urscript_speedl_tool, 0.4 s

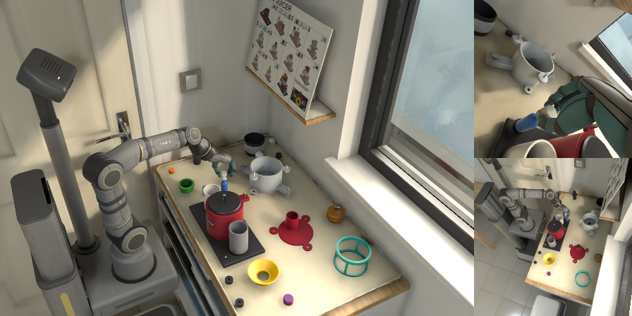R -49 1038 1221, 3 100 3, 99 -3 11, 15, tips 13 24 104, 19 52 105, 3 51 105. Base. Camera 1177, 0 62 78, 100 0 0

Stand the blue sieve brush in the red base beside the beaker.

speedl(in_tool([-0.001, -0.001, 0.011, 0.00, 0.00, 0.00]), a=5)
rq_move(254)
set_thumb([0.000, 0.000, 0.000])
set_index([0.000, 0.000, 0.000])
set_middle([0.000, 0.000, 0.000])
set_base([0.000, 0.000, 0.000])
